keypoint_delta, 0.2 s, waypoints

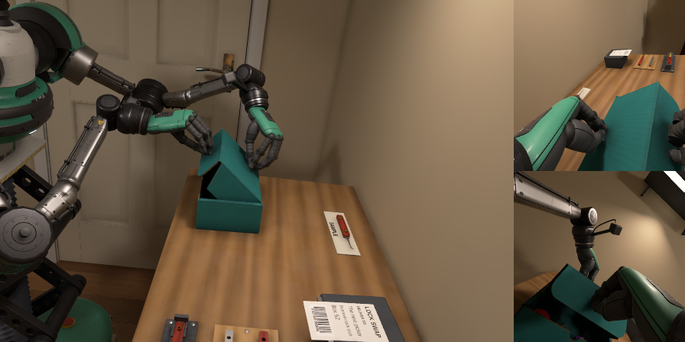R -71 382 892, 70 72 4, 72 -70 4, 0, tips 15 39 125, 21 50 126, 4 50 125, -13 52 122, -28 53 109. L 43 417 909, -23 93 -29, -77 1 63, 0, tips 13 -42 122, 22 -49 125, 4 -50 125, -13 -51 122, -28 -53 110. Base. Camera 532, 5 43 90, 99 -12 0

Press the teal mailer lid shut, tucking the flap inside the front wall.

R501526500522478500524467500t501511496i499496498m500498498r500500500l500500500 L500504499499500501499500501t501488495i500505497m500503498r500499500l500500500 B500500500
